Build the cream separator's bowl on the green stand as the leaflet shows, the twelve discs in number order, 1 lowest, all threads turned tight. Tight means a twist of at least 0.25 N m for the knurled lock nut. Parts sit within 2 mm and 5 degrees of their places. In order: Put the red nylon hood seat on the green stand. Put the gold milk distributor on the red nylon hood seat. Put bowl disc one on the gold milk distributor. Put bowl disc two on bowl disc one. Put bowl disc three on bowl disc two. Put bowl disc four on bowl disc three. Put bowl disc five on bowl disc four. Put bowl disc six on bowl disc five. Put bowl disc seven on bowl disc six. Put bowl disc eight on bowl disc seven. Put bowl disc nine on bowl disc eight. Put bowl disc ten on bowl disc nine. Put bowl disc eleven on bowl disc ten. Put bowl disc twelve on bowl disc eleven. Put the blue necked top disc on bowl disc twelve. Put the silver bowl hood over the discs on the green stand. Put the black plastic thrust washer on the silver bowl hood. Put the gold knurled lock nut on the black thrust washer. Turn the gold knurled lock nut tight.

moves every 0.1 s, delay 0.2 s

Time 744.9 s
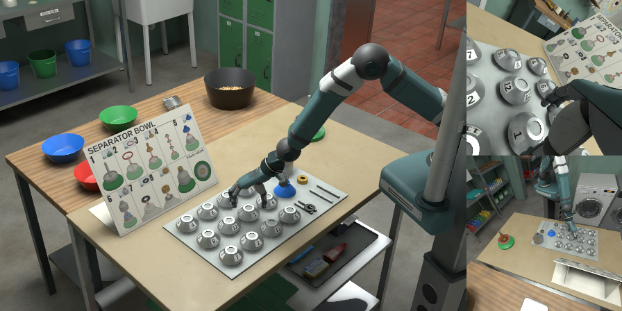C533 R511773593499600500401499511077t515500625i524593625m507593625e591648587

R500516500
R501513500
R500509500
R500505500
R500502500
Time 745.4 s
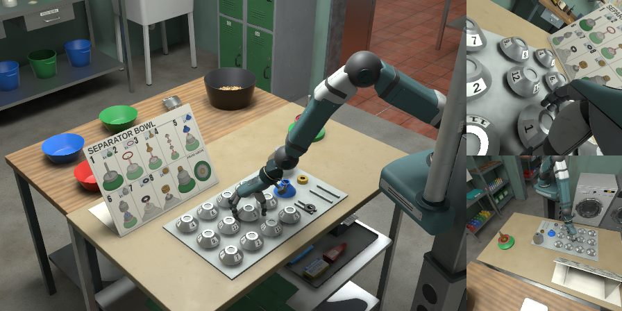C533 R511782593502600500401502511077t515500625i524593625m507593625e586655588

hold
hold
R501499500500500501500
R501497500500500503500
hold
hold
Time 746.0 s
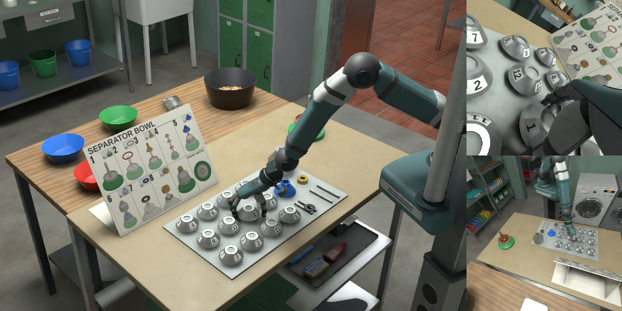C533 R511782593500600500401500511077t515500625i524593625m507593625e586654588

hold
Rt500504500i500495500m500495500
Rt500509500
Rt500504500i500495500m500495500
Rt500498500i500495500m500495500
Rt500501500i500498500m500498500
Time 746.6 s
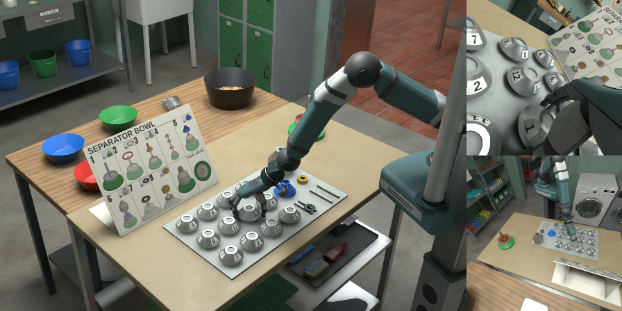C533 R511782593499600500401499511069t515504625i524589625m507589625e587654588

Rt501505500
Rt501507500i500499500m500499500
Ri500498500
R500499500i500497500m500497500
R500492500t500505500
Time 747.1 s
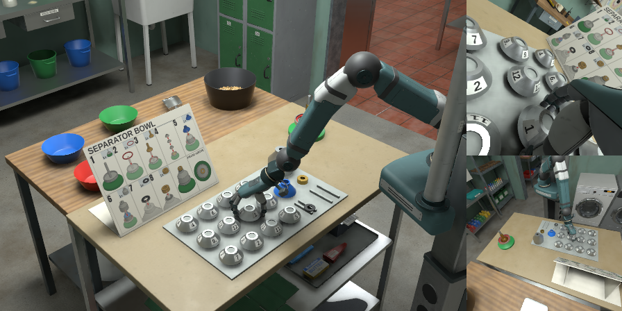C533 R511782593499600500401499511069t515504624i524588625m507588625e587654588

R500486500
R501489500
hold
hold
hold
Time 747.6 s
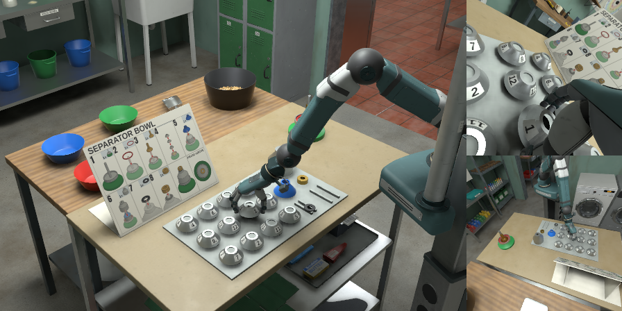C533 R512778593499600500401499511068t515504624i524588625m507588625e588652588

R500488501
R502477505500501500500
R509472518500504500500
R516474532500507500500
R519477542500508500500
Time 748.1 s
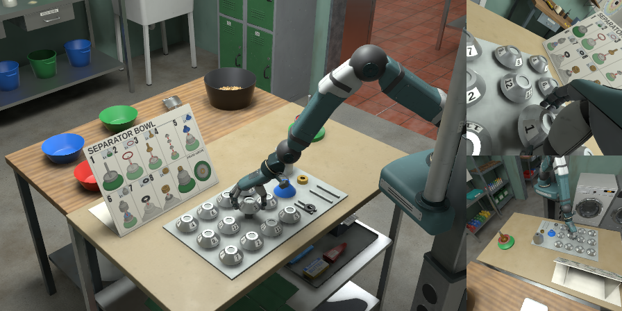C533 R512772594499600500401499513068t515504624i524588625m507588625e593646589

R520480545500509500500
R521481547500510500500
R522482548500510499500
R522482548501509499500
R521482548501509500500
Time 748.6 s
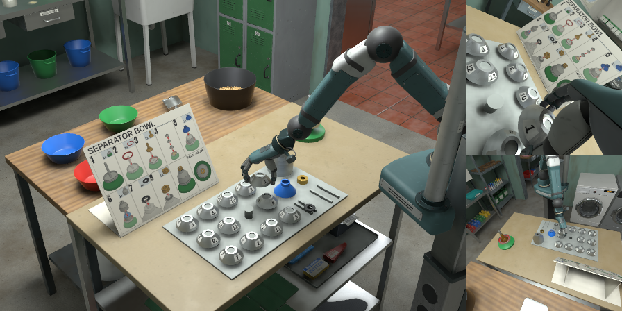C533 R523760617499600500404498529068t515504624i524588625m507588625e603637597

R522482548500510500500
R522483548500510500500
R522483549500510500500
R522484549500510500500
R523485549501510500500
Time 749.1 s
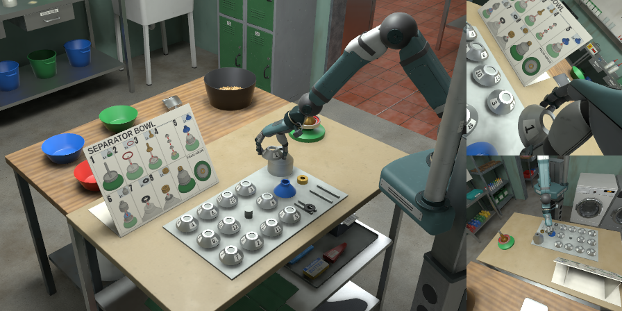C533 R534751641499600501411498546068t515504624i524588625m507588625e613631605

R523486549501510499500
R523487549500510499500
R523488550500510500500
R523490550501510500500
R524491550501509500500
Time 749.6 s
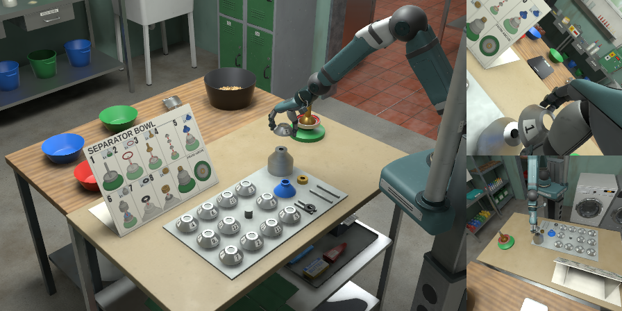C533 R545743666500600501421499562068t515504624i524588625m507588625e621630611

R524493550501509499500
R524494550501509500500
R524495550501509500500
R524497550500509500500
R524499550500508500500
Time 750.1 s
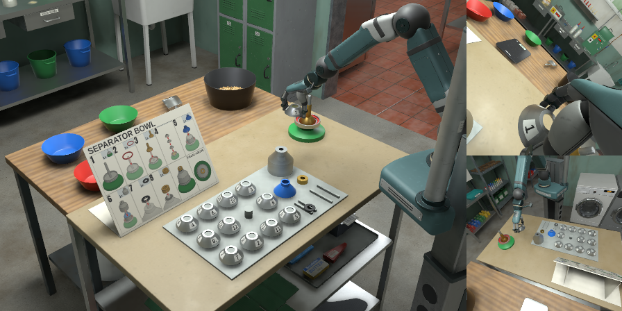C533 R556739690500600502432498573068t515504624i524588625m507588625e624632619

R524502550501508500500
R523503548501507500500
R522504545501507500500
R518504536500505500500
R513504526501504500500
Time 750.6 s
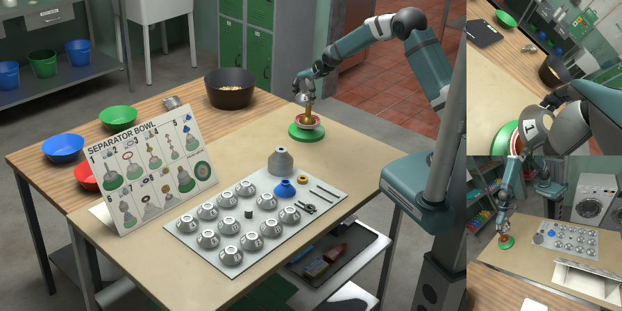C533 R568739716501600502444499583068t515504624i524588625m507588625e626639630

R508502513
R503500504
hold
hold
R500513500
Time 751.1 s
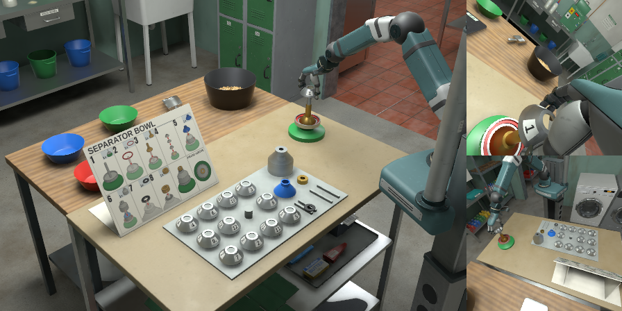C533 R574741727501600503449498586068t515504624i524588625m507588625e628644636

R500526500499501500500
R500535499
R500536500
R500531499t499506500
R500523500
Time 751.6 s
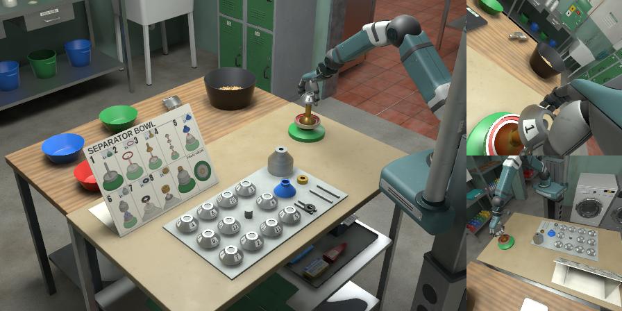C533 R574750727501600502450499587068t515504624i524588625m507588625e626648639

R500518500
R500516500
R501510500
R500504500
hold
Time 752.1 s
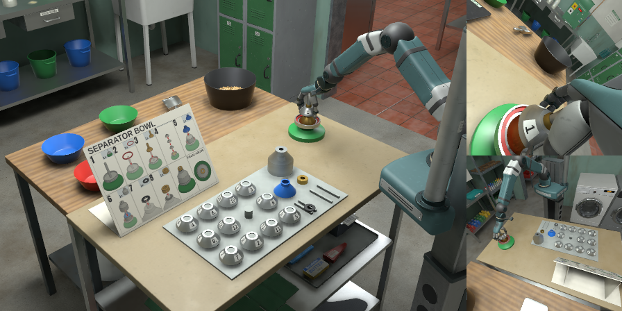C533 R574763727501600502450499587068t514504624i524588625m507588625e624655643

hold
Rt500504500
Rt500501500i500499500m500499500
Rt500499500i500501500m500501500
Rt500497500i500504500m500504500
Rt500496500i500505500m500505500
Rt500497500
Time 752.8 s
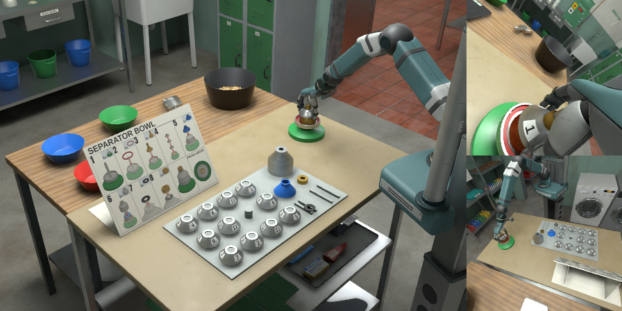C533 R574764727501600502450499587070t514503624i524588625m507588625e624655644

Rt500499500
Rt501500500
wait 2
R500498500
R500488500
R499477496
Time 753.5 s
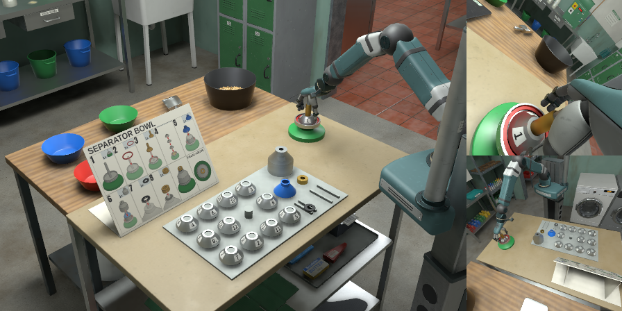C533 R574764727501600502450499587077t515500624i524593625m507593625e624655644

R494476482500497500500
R488482465500495500500
R484491454499494500500
R482498450499493500500
R481502449500492500500
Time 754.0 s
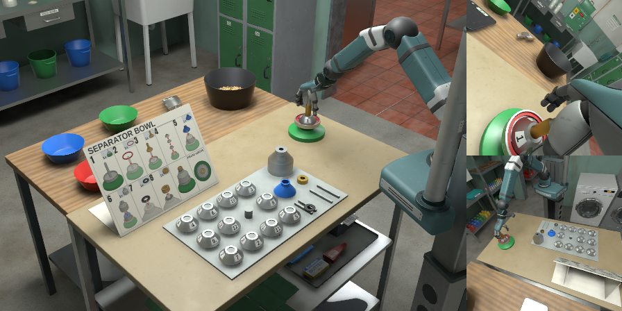C533 R570754717501600502446498584077t515500624i524593625m507593625e624645635

R481503448500492500500
R481503447499491500500
R480503447499491500500
R480504448499491500500
R480504448499490500500
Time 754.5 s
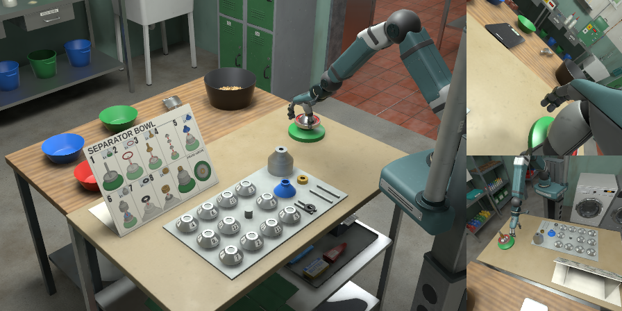C533 R562755693500600502435498576077t515500624i524593625m507593625e621638626

R480504447499490500500
R480504447499490500500
R480504447499489500500
R480504447500489500500
R480505447500489500500
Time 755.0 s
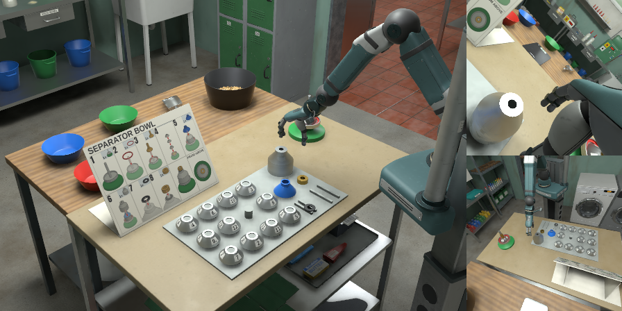C533 R551758663500600502421499561077t515500624i524593625m507593625e615634613

R480506446499489500500
R480506446499489500500
R480506447499489501500
R481507447500488500500
R481507446500488500500
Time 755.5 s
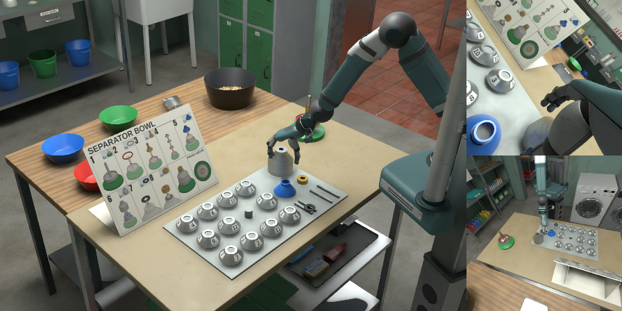C533 R540760635500600502410499544077t515500624i524593625m507593625e609634603

R481507446499488500500
R481507446499489500500
R481508447499489501500
R481508447500489501500
R481508446500489500500
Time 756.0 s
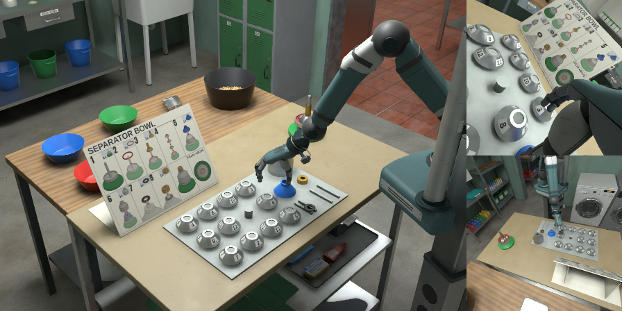C533 R530764608500600501403499523077t515500624i524593625m507593625e602637592

R481508446499489500500
R482508447499489500500
R482509447499489500500
R482509448499490501500
R483508450499491501500
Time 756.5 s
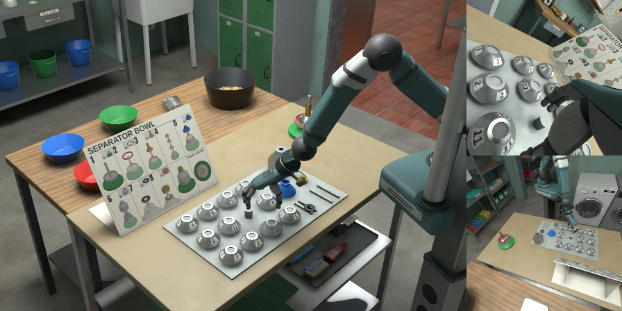C533 R520769580500600501400500502077t515500624i524593625m507593625e595642580

R487507460499493500500
R491505472500495500500
R495502485
R499500494
hold
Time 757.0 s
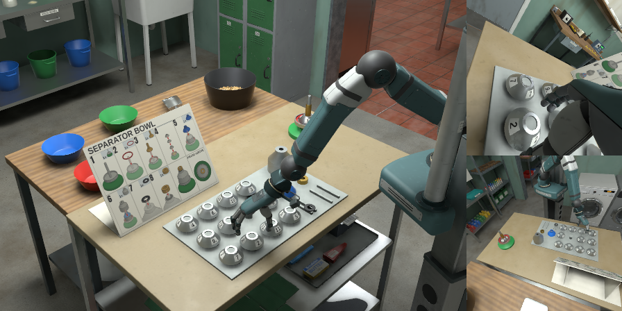C533 R513773561500600500401500490077t515500624i524593625m507593625e591647573

hold
R501509500
R501519500500500500500
R501521500
R500517500
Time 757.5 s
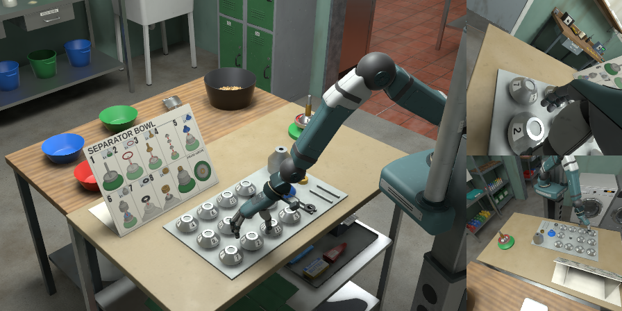C533 R513775560499600500401499489077t515500624i524593625m507593625e589650572

R501511500
hold
R500501500
hold
hold
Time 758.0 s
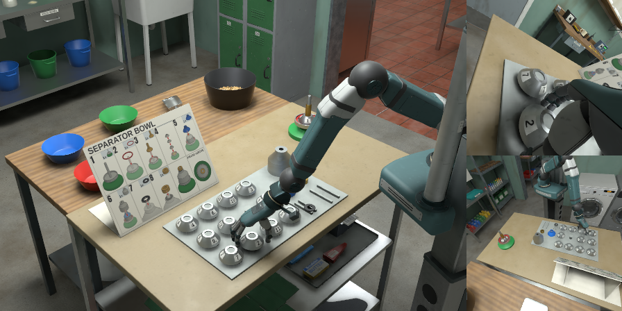C533 R513782559499600500401499489077t515500624i524593625m507593625e587654572

hold
Rt500506500i500494500m500495500
hold
Rt500506500i500494500m500495500
Rt500501500i500499500m500499500
Rt500505501i500497501m500498500
Rt500507501
Ri499497500
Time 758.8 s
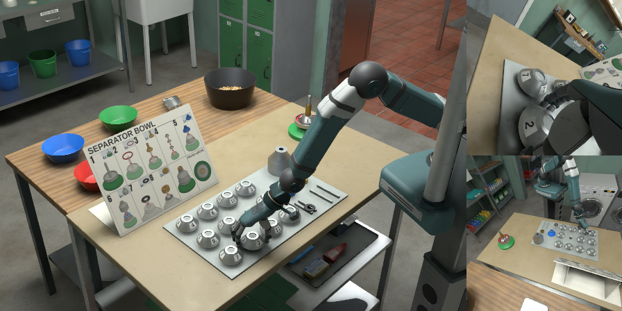C533 R513782559499600500401499489070t515503624i524588625m507589625e587654572

Rt500506500
R500496500m500497500
R500489501i500496500
R501487501
R501492500
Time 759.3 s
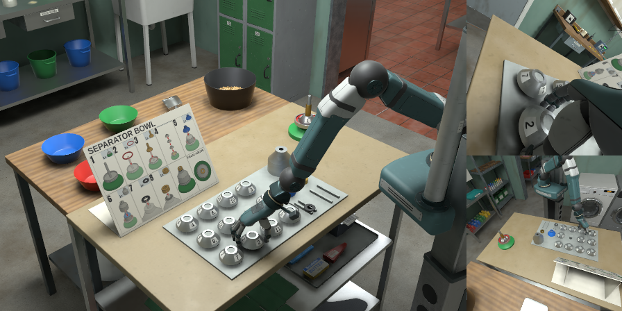C533 R513781559499600500401499489069t515505625i524588625m507589626e587654572

hold
hold
hold
R501488502
R502476506500501500500
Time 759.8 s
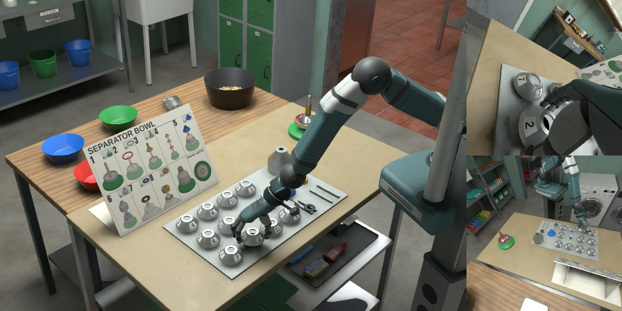C533 R513778559499600500401499489069t515505624i524588625m507589626e589651572

R507472520500504500500
R513475536500507500500
R516480546500509500500
R517483549500510500500
R518484551500510500500
